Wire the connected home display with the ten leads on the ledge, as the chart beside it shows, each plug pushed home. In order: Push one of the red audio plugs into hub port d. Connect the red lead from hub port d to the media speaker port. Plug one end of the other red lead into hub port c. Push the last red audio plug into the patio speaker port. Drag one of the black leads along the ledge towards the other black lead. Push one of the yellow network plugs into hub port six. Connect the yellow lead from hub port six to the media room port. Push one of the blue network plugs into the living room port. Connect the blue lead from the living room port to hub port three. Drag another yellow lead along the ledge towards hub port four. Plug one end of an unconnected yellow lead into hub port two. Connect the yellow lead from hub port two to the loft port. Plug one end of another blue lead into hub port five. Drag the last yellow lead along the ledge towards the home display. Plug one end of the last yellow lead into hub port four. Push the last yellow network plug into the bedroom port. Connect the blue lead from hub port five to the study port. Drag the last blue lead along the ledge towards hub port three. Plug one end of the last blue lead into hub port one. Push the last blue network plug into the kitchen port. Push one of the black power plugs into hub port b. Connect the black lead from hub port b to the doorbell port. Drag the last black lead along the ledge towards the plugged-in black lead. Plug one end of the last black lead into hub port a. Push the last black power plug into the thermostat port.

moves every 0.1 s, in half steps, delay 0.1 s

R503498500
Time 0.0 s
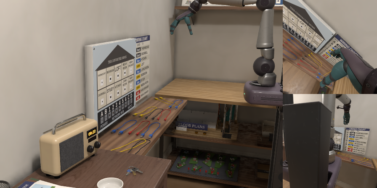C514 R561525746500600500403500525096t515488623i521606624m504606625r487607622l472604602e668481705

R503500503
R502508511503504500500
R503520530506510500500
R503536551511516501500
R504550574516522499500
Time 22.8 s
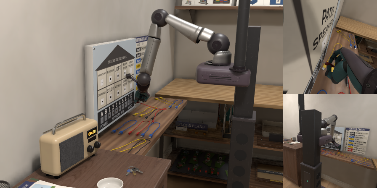C514 R493634737464592515537499593001t518535606i520556608m506545563r490544555l478542550e526503709

R490492504t502513493i502487491
Rt503515492i502485490
Rt504517490i503483488
Rt504519489i504482487
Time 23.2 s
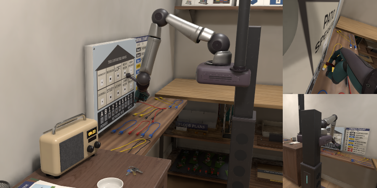C514 R493633737464592515537499593000t517535606i519556608m506545563r490544555l478542551e527503709

Rt505520488
hold
Ri505481486
hold
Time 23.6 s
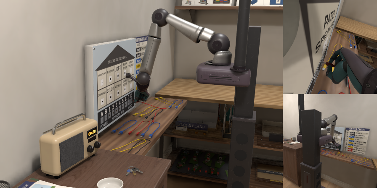C514 R493633737464592515537499593000t517536606i519556608m506545563r490544555l478542551e527503709

hold
R499500501
R504504499
R510506496
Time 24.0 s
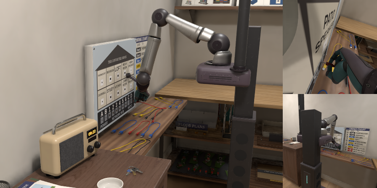C514 R493633737464592515537499593000t518536606i519556608m506545563r490544555l478542551e527503709

R514504495
R516502497t503518490i504483488
R511500498t502513493i503487491m500500499
Rt501508496i502491494l500500499
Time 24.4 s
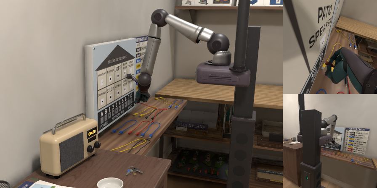C514 R494634736464592516537499593000t519536606i519556608m506545562r490544555l478542551e526503709

hold
hold
Rm500500501l500500501
hold
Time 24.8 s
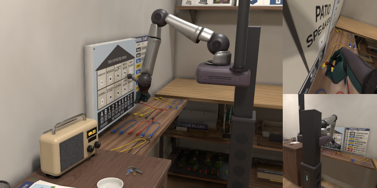C514 R494634736464592515537499593001t519535606i519556608m506545563r490544555l478542551e526503709

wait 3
R498500504499496501500
R496500504498494504500
R493500507
R493498504
R491498505
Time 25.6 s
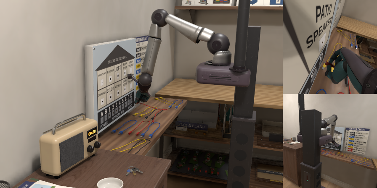C514 R493634737462591514535500594001t519535606i519556608m506545563r490544555l478542551e527503710

R493496504
R490494504t501510495i502490494
R490492504t502512494i503488492
R490492504t502514493i503486491
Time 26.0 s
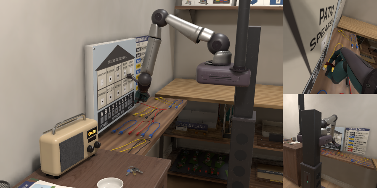C514 R493634737462591514535500594000t518535606i519556608m506545563r490544555l478542551e527503710

R490494504t503516492i503484490
Rt504518490i504483488
Rt504519489i504481486
Ri504481486
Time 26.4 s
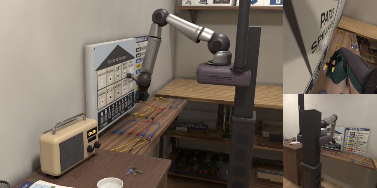C514 R493634738462591514535500594000t517536606i519556608m506545563r490544555l478542551e527503710

hold
hold
R497500500
R503504497
R510506496
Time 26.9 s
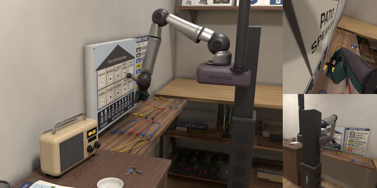C514 R493634737462591514535500594000t517536606i519556608m506545563r490544555l478542551e527503710

R514504495
hold
Rt503515491i504484489
Rt502511495i502488493m500500499l500500499
